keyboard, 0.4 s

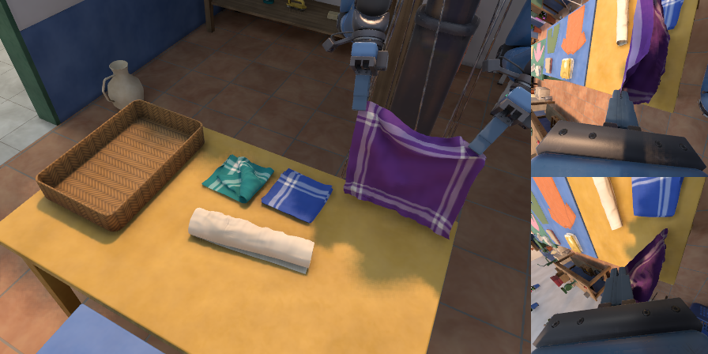R 216 517 713, -9 74 -66, 36 65 67, 2. L 435 527 594, -58 72 -38, 36 65 67, 2. Base. Camera 810, 1 72 69, 100 -2 0

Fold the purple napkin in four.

R> a16 f18 s31 x2 L> a15 f17 s30 x1
